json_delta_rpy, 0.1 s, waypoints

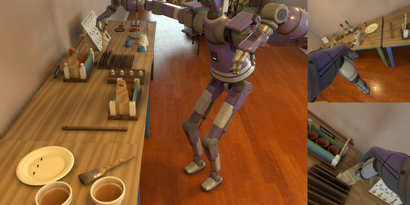R 398 -750 1020, 0 0 -100, 83 -56 0, 3, tips 16 41 124, 22 58 124, 4 58 123, -12 68 122. L 343 441 1192, 0 0 -100, -100 0 0, 96, tips 15 12 123, 21 -106 124, 4 -106 125, -13 -107 122. Base. Camera 1213 1106 1663, -48 -70 -53, -83 55 1

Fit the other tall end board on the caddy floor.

{"right": {"position": {"x": 11.9, "y": 57.4, "z": 13.5}, "rotation": {"roll": 0.1, "pitch": 0.1, "yaw": 10.2}, "grip": 0.00, "thumb": {"thumb_x": 0.3, "thumb_y": 20.4, "thumb_z": -8.8}, "index": {"index_x": -0.9, "index_y": -8.7, "index_z": -3.3}, "middle": {"middle_x": -0.1, "middle_y": -6.9, "middle_z": -2.9}, "ring": {"ring_x": 0.0, "ring_y": 0.5, "ring_z": 0.2}}, "left": {"position": {"x": -1.1, "y": 0.1, "z": 0.6}, "rotation": {"roll": 0.0, "pitch": -0.1, "yaw": 0.0}}, "base": {"forward": -0.4, "left": -0.3, "turn_left": 0.0}}
